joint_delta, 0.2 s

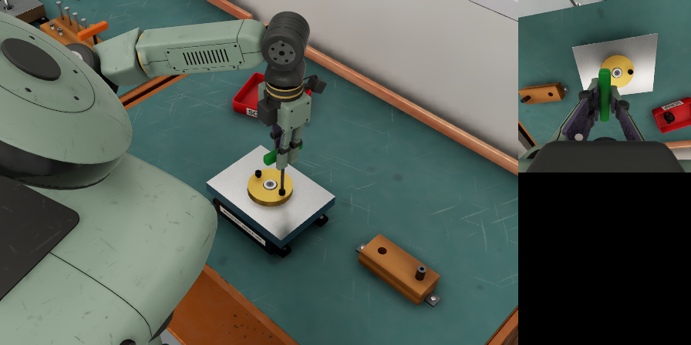R joints -55 107 63 119 61 103 -48, 585 -59 192, 0 0 -100, 40 92 -1, 14. Torso joints 575. Base. Camera -151 -450 1006, 60 36 -72, 51 -86 -1

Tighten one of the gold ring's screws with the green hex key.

R503492498501505508767486 B500500500
